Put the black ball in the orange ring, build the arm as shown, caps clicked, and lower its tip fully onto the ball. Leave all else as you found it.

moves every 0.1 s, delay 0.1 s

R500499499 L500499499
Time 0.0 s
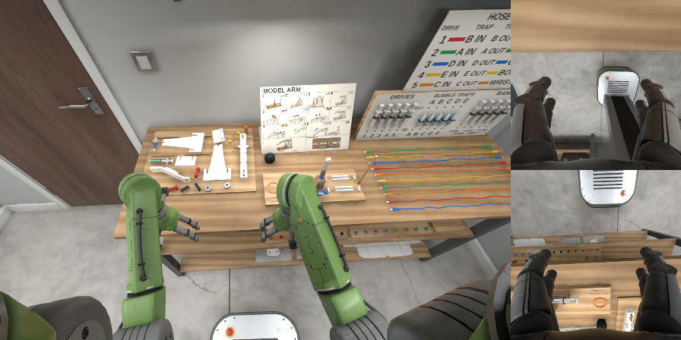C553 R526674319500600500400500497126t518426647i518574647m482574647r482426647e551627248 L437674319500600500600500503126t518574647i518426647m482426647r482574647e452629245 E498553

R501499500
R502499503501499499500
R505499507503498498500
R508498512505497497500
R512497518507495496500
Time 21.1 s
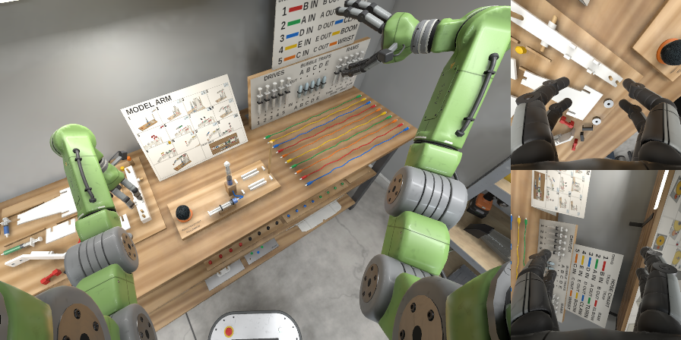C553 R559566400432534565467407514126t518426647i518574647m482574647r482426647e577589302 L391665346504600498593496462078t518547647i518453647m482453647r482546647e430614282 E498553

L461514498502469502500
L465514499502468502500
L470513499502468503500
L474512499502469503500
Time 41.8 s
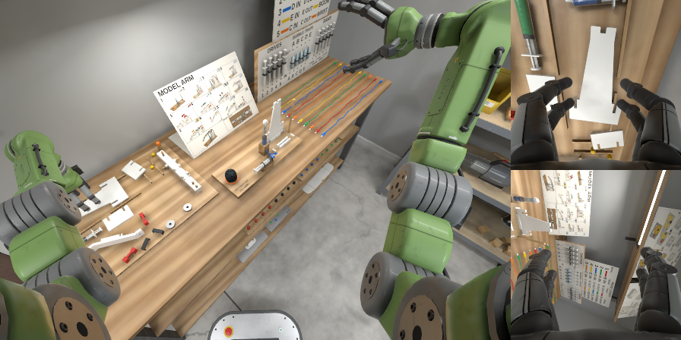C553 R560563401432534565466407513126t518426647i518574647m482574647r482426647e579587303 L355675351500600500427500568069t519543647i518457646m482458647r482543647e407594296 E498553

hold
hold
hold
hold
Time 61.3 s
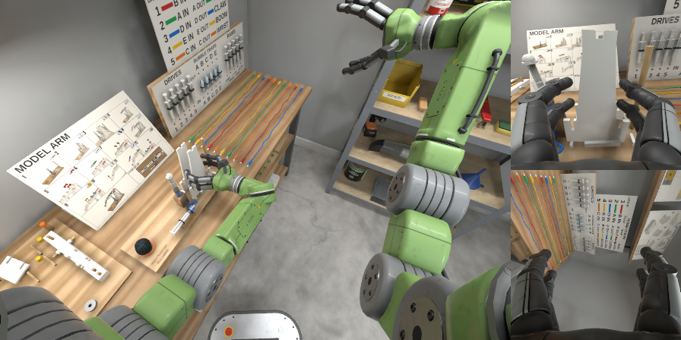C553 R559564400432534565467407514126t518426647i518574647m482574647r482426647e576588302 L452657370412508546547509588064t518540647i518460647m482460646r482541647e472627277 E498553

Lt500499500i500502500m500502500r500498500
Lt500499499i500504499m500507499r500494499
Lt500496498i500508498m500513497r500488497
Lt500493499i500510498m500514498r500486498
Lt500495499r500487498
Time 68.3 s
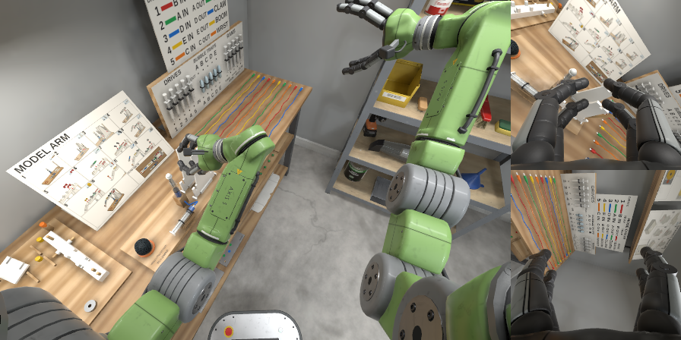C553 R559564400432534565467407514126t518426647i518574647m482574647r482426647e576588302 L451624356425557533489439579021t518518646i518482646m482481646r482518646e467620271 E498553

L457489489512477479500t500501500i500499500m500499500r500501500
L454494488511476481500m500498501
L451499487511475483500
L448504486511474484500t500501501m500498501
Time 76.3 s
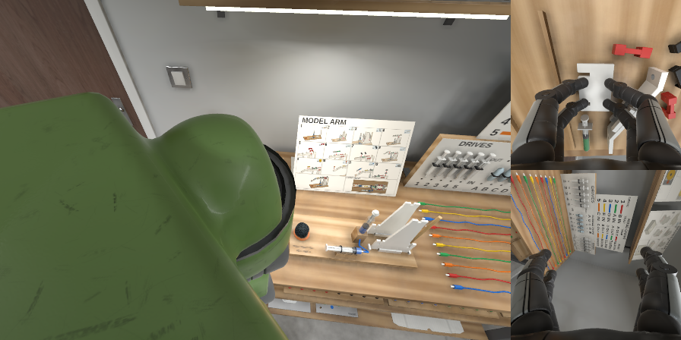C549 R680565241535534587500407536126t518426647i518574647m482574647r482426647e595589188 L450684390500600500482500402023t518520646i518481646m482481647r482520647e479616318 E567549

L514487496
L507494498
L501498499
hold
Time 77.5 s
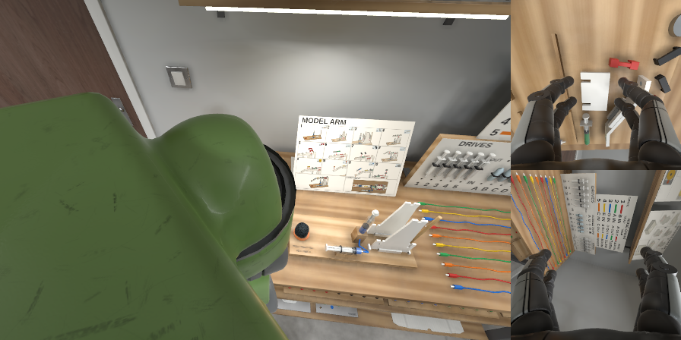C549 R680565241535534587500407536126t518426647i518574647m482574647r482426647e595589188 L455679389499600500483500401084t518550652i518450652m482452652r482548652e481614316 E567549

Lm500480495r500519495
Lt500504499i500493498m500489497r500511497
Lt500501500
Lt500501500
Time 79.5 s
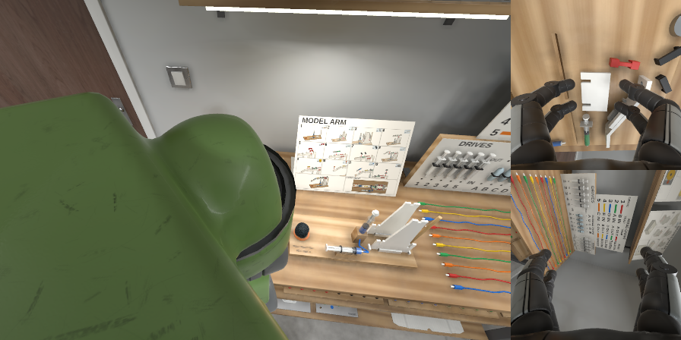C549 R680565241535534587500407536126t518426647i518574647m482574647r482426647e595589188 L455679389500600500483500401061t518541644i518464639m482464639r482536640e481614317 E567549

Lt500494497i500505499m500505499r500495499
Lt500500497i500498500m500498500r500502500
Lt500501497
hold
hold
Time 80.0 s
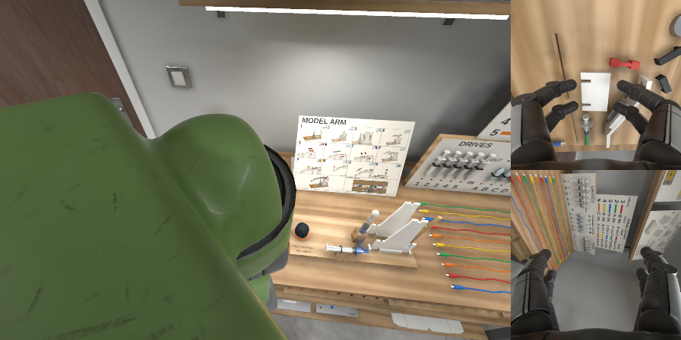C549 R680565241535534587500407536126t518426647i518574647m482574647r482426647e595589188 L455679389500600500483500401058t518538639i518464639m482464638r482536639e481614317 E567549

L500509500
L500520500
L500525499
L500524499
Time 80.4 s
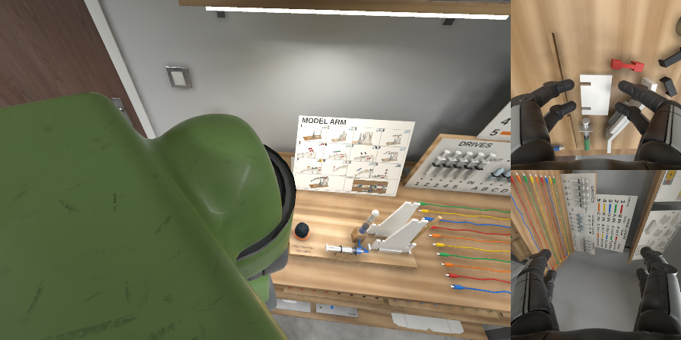C549 R680565241535534587500407536126t518426647i518574647m482574647r482426647e595589188 L455684389500600500483500401060t518538639i518462639m482462638r482538639e481616317 E567549

L499514499
L499504499
hold
hold
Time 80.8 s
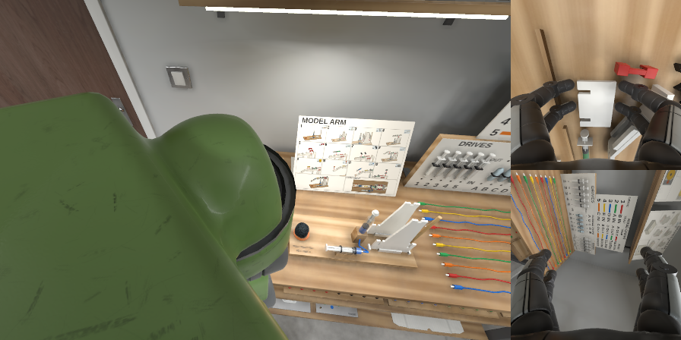C549 R680566241535534587500407536126t518426647i518574647m482574647r482426647e595589188 L455690390500600500483500401060t518538638i518462638m482462638r482538639e481618318 E567549

L500503499t500498498i500503496m500503496r500498496
L500504499t500491492i500508492m500508492r500492492
L500505499t500488493i500512493m500512493r500488493
L499503499i500511496m500511496r500494498
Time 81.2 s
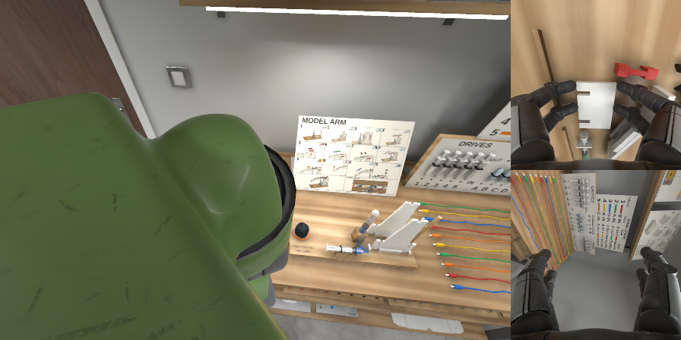C549 R680565241535534587500407536126t518426647i518574647m482574647r482426647e595589188 L455691389500600500483500401051t518533634i518467633m482467633r482533633e481618318 E567549

L499501499t500500504i500502501m500502501r500498501
Li500505500m500505500r500495500
Li500503500m500503500
Lm500503500
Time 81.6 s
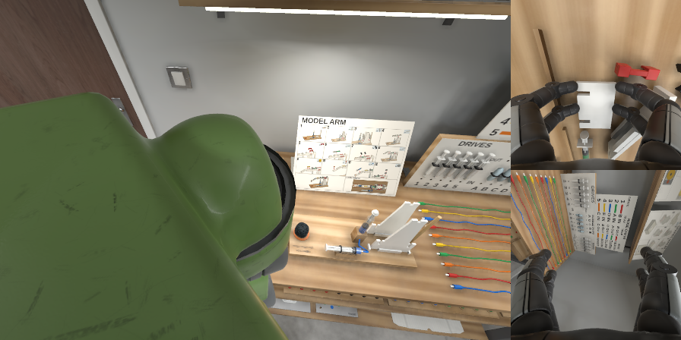C549 R680566241535534587500407536126t518426647i518574647m482574647r482426647e595589189 L455690390500600500483500401049t518533636i518468633m482469633r482532634e481618318 E567549

Lt500498501i500503500
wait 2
R496498521508503510500t500506500i500495500m500495500r500505500 L500488499t500497499i500505497m500505497r500495497
R494498541516505519500t500511500i500489500m500489500r500511500 L503471499499499499500t500495496i500507496m500507496r500494496
R492498548518506523500t500511500i500488500m500489500r500512500 L516460501498497494500t500495496r500493496e502485502
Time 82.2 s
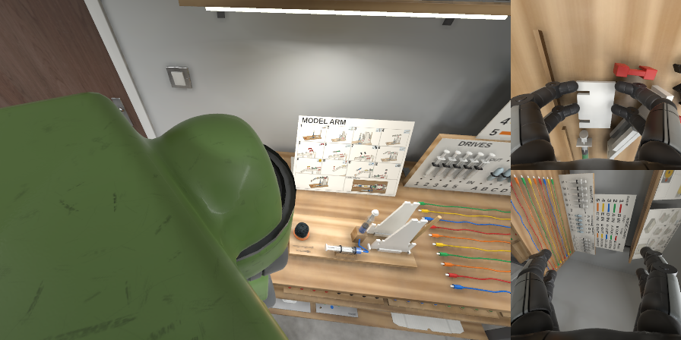C549 R679565244535532588507405532126t518427647i518573647m482573647r482427647e594590190 L455688389500600500483500401049t518533637i518469633m482469633r482531633e481618318 E567549

R491497545518506524500t500509500i500489500m500489500r500511500 L531459499495494488500t500495497i500507497m500508497r500490496
R490498543519505524500t500507500i500489500m500489500r500511500 L542460498493492485500i500507497
R489498541519505523500t500505500i500489500m500489500r500511500 L548462497492491483500m500510497r500492498
R488498540518504524500t500505500i500489500m500489500r500511500 L550463496490490482500e503481510
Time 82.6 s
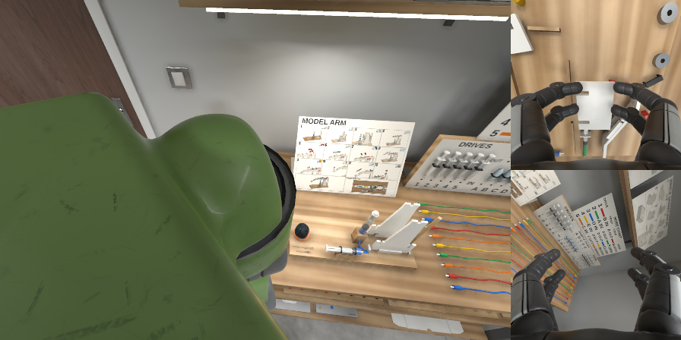C549 R676565265533519592542410504101t518441647i518558647m482558647r482442647e591594198 L468672389514599495491496400039t518530634i518476629m482467632r482530631e482610318 E567549

R486498539518503524500t500506500i500489500m500489500r500511500e495506509 L551464496489490482500e503487510
R485498538518503524500t500508500i500489500m500489500r500511500 L551465495489491482500
R484498536517503524500t500508500i500489500m500489500r500511500 L552465494489491482500m500511496e505486506
R484499532516501523500t500509500i500488500m500488500r500511500 L553468491488492483500e507497504
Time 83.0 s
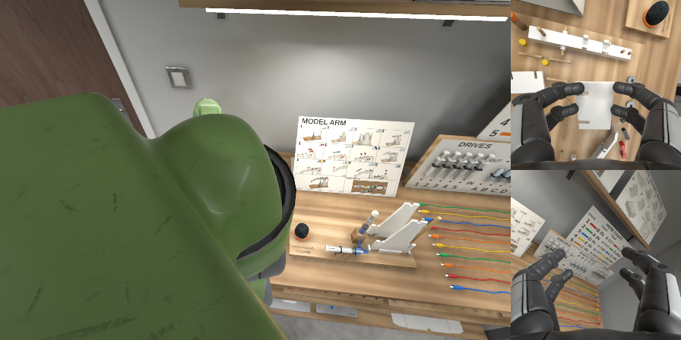C549 R670564283533507594572433480080t518449647i518544647m482545647r482456647e585598205 L491657388539591486503483401037t518530634i518477628m482467632r482530631e484602321 E567549

R486498526514501519500t500509500i500488500m500488500r500512500 L553468490488492483500e508498503
R491498515509501512500t500509500i500488500m500488500r500512500 L554469489487492484500e509498500
R495500505504500505500t500510500i500487500m500487500r500513500 L554471486487493484500e510503498
R498500500502500501500t500512500i500487500m500487500r500513500 L555473484487493485500r500493498e511505496
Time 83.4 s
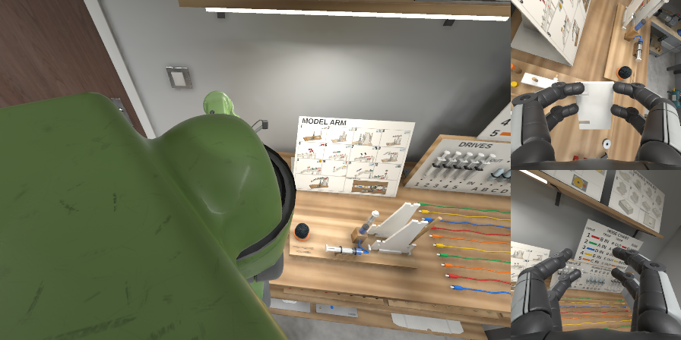C549 R665563295534498594586461468055t518460647i518531647m482531647r482469647e580600209 L515644384561576477509465407037t518530634i518477628m482467632r482530631e488600321 E567549

R499499498501500500500t500512500i500494500m500494500r500506500e500501501 L555474483486493485500e512509494
R499499498t500513499i500494499m500494499r500506499e500497500 L555475482486494486500
Rt500510499i500498499m500498499r500502499 L555476481486495486500
Rt500508497i500484495m500484495r500516495 L555476480486495487500
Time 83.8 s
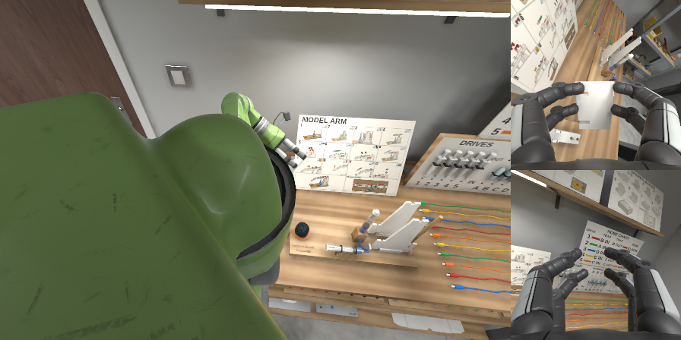C549 R664562295534497594587463467029t518474647i518520647m482520647r482480647e580599210 L539631377577557471509445417037t518530634i518477628m482467632r482530632e493602318 E567549

Rt500501500i500498500m500498500r500502500 L555477478486496488500
Rt500501500i500498500m500498500r500502500 L555478477487496489500
Rt500513496i500485493m500485493r500515493 L555478476487496489500
Rt500500501i500504501m500503501r500497501 L555478476486497489500
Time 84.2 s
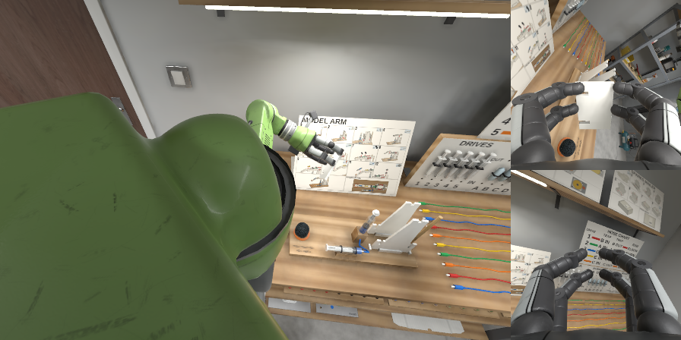C549 R664562295534497594587463467017t518480646i518513645m482514645r482486645e580599210 L564622369587537467503429430037t518530634i518477628m482467632r482530632e498604313 E567549

Rt500500501i500501500m500500501r500500501 L554478476486497490500t500497498
Rt500495503i500512505m500510504r500490504 L554477475487497491500
Ri500506502 L554476475487498491500
L553476475487499491500t500497499
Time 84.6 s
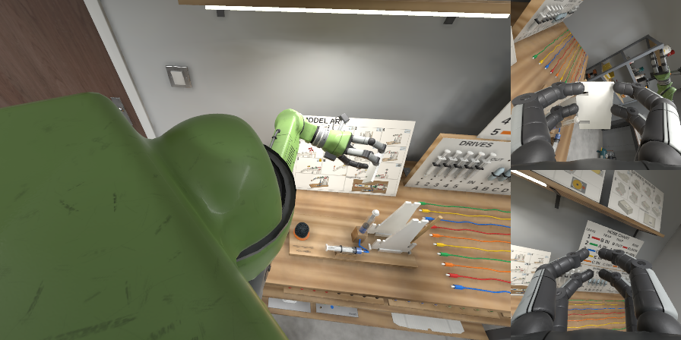C549 R664562295534497594587463467013t518483646i518512645m482512646r482488646e579599210 L588612359592518465495416445037t518530633i518477628m482467632r482530632e504607309 E567549

L552475475487499492500
L553474475488499493500r500494498
L552474475488499493500
L552472475488499493500
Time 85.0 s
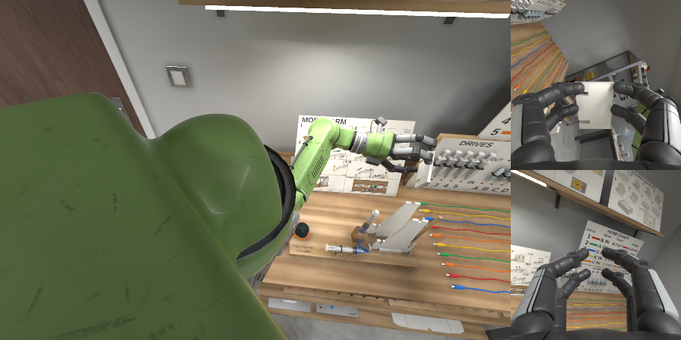C549 R664562295534497594587463467018t518483647i518517646m482516647r482484647e579599210 L611602349593501464486409462037t518530633i518477628m482467632r482530632e511607307 E567549

L551471476488500494500
L551469476488500494500
L550469476488500494500
L550468476488501495500
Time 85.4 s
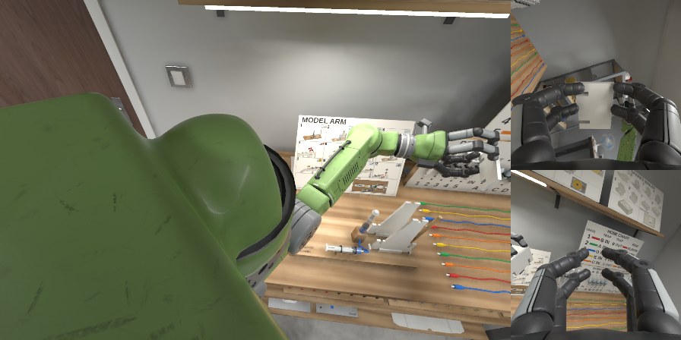C549 R664562295534497594587463467018t518483647i518517646m482516647r482484647e579599210 L634589340592486464477405479037t518530633i518477628m482467632r482530632e521605308 E567549

L550467477488501495500
L549467478489501495500
L549467478489501495500
L546467478490502496500
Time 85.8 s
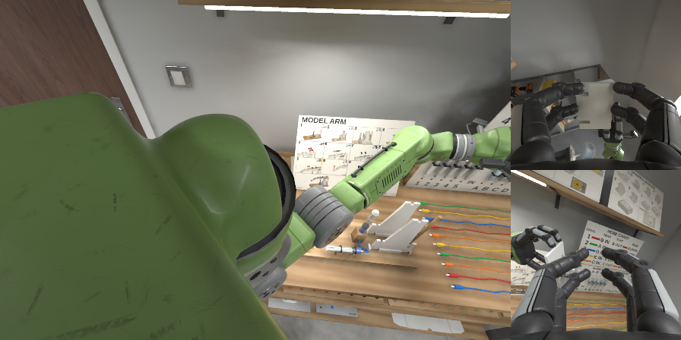C549 R664562295534497594587463467018t518483647i518517646m482516647r482483647e579599210 L656576330590473465470405496037t518530633i518477628m482467632r482530632e536600309 E567549

L541470480491502496500r500494499
L526480487494500498500
L511490494497499499500
L501495497
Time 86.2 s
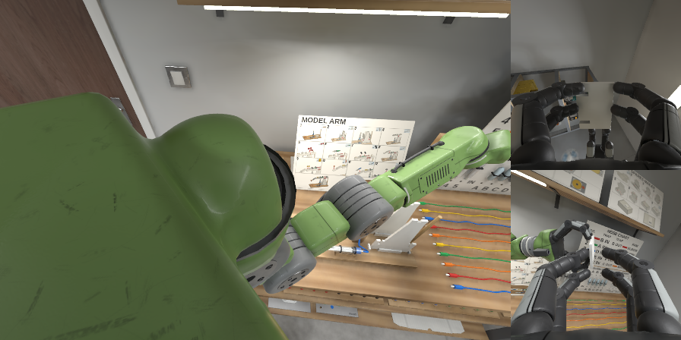C549 R664562295534497594587463467018t518483647i518517646m482516647r482483647e578599210 L673564323587464466465407509037t518530633i518477628m482467632r482530632e549593309 E567549

L499495499
hold
L499499499
hold
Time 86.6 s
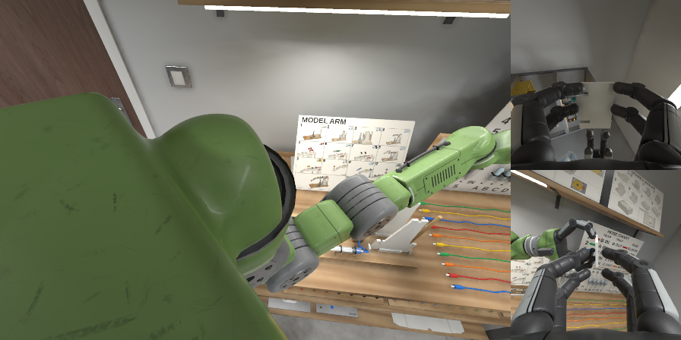C549 R664562295534497594587463467018t518483647i518517646m482516647r482483647e579599210 L675563323587463467464407510037t518530633i518477628m482467632r482530632e551593309 E567549

hold
hold
hold
L497498499
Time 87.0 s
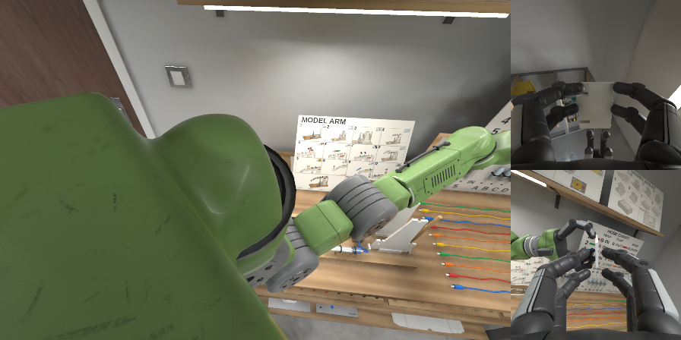C549 R664562295534497594587463467018t518483647i518517646m482516647r482483647e579599210 L675563323587463468465407510037t518530633i518477628m482467632r482530632e550593309 E567549

R498499499
L497499499
hold
R499499499
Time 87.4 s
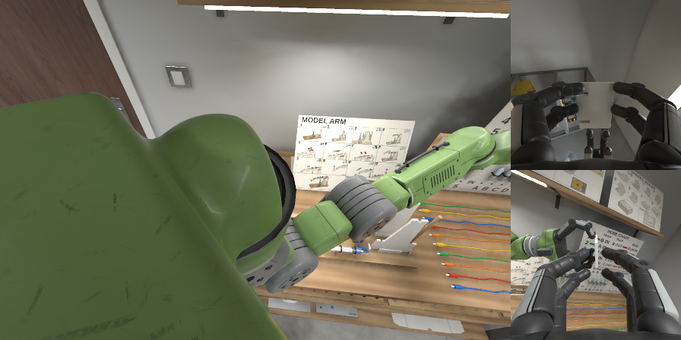C549 R664562295534497594587463467018t518483647i518517646m482516647r482483647e579599210 L674563323587463468465407510037t518530633i518477628m482467632r482530632e550593309 E567549

hold
E491500
E468500
E435500
E404500
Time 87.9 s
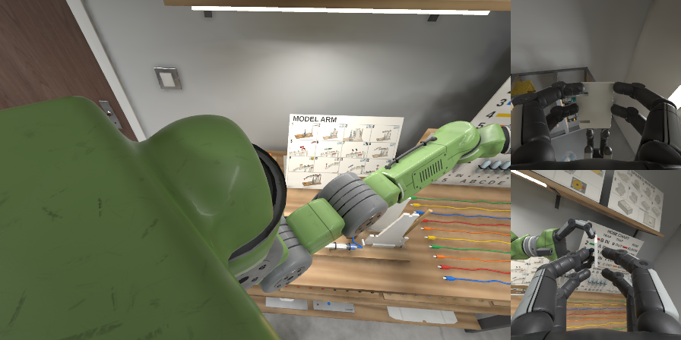C549 R659562306527497596589463474018t518483647i518517646m482516647r482483647e580599215 L667563335589463474464407507037t518530633i518477628m482467632r482530632e544593312 E563549

Le504506503 E387500
L499499499 E390500
E412500
R499499498 E446500
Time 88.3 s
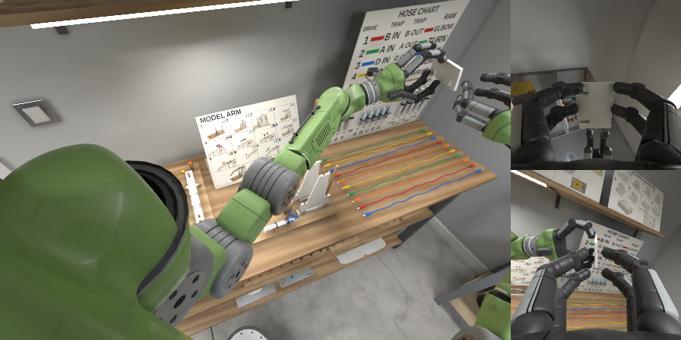C549 R610562368482497598591463516018t518483647i518517646m482516647r482483647e579599251 L605563397592463516464407490037t518530633i518477628m482467632r482530632e504594322 E536549

hold
hold
hold
hold
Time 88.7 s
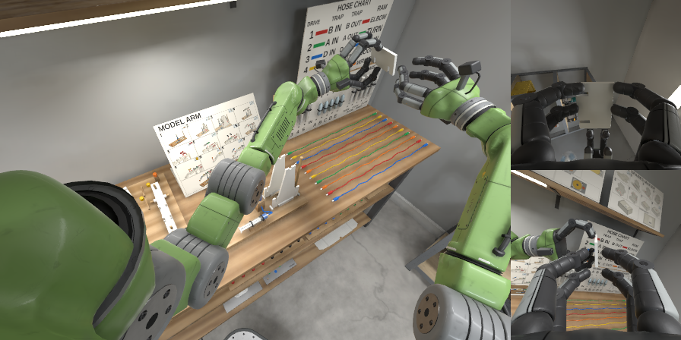C549 R590562381469497595589463528018t518483647i518517646m482516647r482483647e576599261 L581563409589463528466407486037t518530633i518477628m482467632r482530632e492594322 E529549

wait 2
R496499511499500501500
R492498523498500502500
R490499526
R492500521
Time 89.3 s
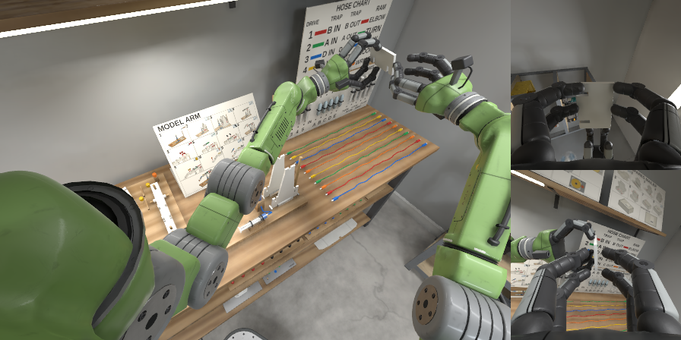C549 R589562386469498595589465529018t518483647i518517646m482517647r482483647e576597265 L581563409589463528466407486037t518530633i518477628m482467632r482530632e492594322 E529549

R494499511
R497498502
hold
hold
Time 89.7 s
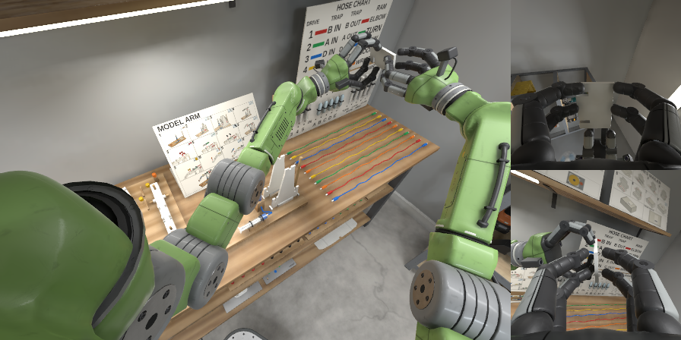C549 R587562392469499595589465529018t518483647i518517646m482517647r482483647e576595268 L581563409589463528466407486037t518530633i518477628m482467632r482530632e492594321 E529549

hold
hold
R500501500
R501501500
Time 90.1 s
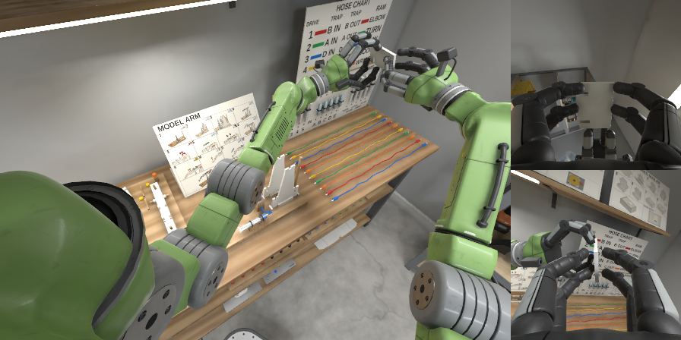C549 R587562392469498595589465529018t518483647i518517646m482517647r482483647e576595269 L581563409589463528466407486037t518530633i518477628m482467632r482530632e492594322 E529549

hold
hold
hold
Rt500505500i500495500m500495500r500505500
hold
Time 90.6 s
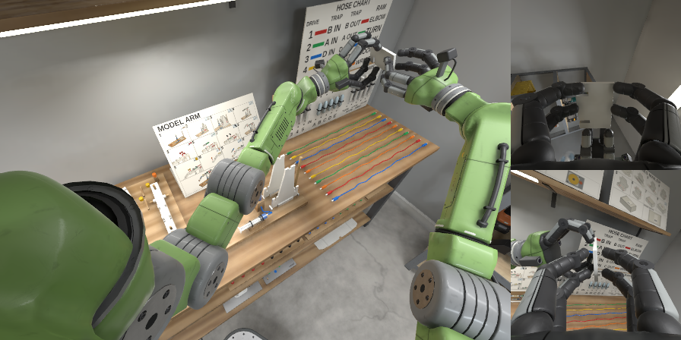C549 R587562392469499595589465529018t518483647i518517646m482517647r482483647e576595269 L581563409589463528466407486037t518530633i518477628m482467632r482530632e492594322 E529549

R499499499t500505500i500495500m500495500r500506500
Rt500505500i500495500m500494500r500506500
Rt500505500i500495500m500495500r500506500
Rt500505500i500495500m500494500r500506500
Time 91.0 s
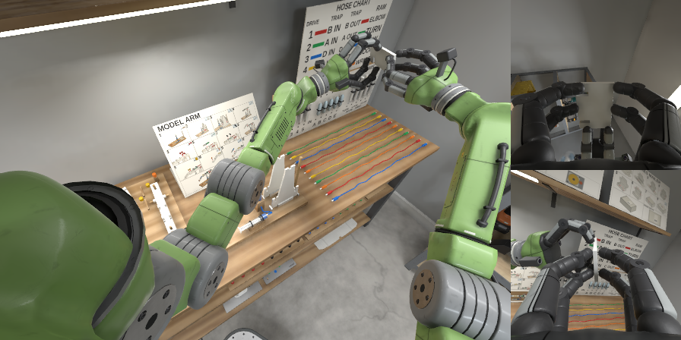C549 R587562392469499595589465529006t518489647i518511647m482511647r482489647e576595269 L581563409589463528466407486037t518530633i518477628m482467632r482530632e492594322 E529549

Rt500502499i500499499m500497499r500502499
Rt500514493i500480490m500479489r500521489
Rt500526484i500464475m500462474r500537474
Rt500534476i500455463m500454461r500546461
Rr500545462
Rt500532477r500544463
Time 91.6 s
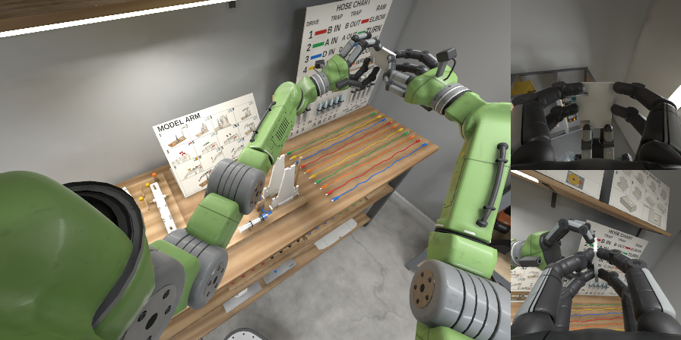C549 R587562393469499595589465529000t518493646i518508646m482508646r482493646e576595269 L581563409589463528466407486037t518530633i518477628m482467632r482530632e492594322 E529549

Ri500456465m500455463
Lm500510497
hold
Lt500498499m500505499r500497499
Lt500501500m500501500r500500501
Lt500501502i500499500m500499502r500501502
Li500498500m500498503r500502503
Lt500503504i500497500m500497504r500503504
Lt500504504i500496500m500497504r500503504
Lt500509510i500487512m500492511r500509511
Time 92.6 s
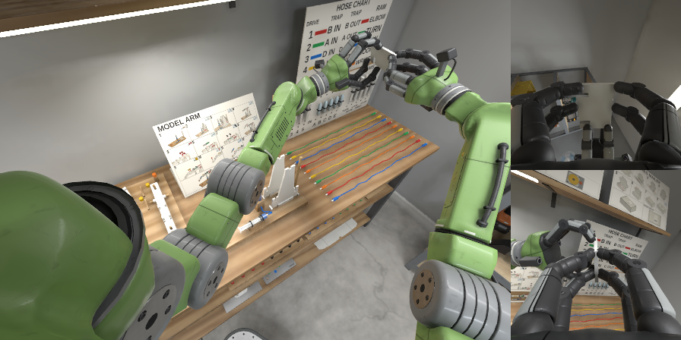C549 R587562392469498595589465529000t518493645i518508646m482508646r482493646e576595269 L581563409589463528466407486040t518532635i518476628m482465635r482533636e492594322 E529549

Lt500508509i500484517m500492511r500509510
Lt500506505i500486514m500495507r500506505
Lt500504502i500490508m500500501
Li500497502
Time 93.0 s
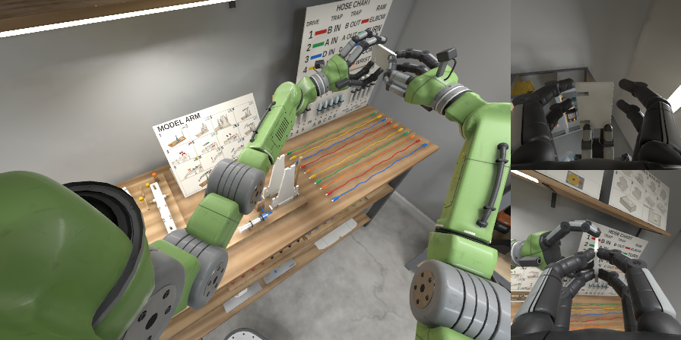C549 R587562392469499595589465529000t518493646i518508646m482508646r482493646e576595269 L581563409589463528466407486066t518541645i518459644m482456646r482543646e492594322 E529549

Lt500501499
Li500501499r500501500
hold
hold
hold
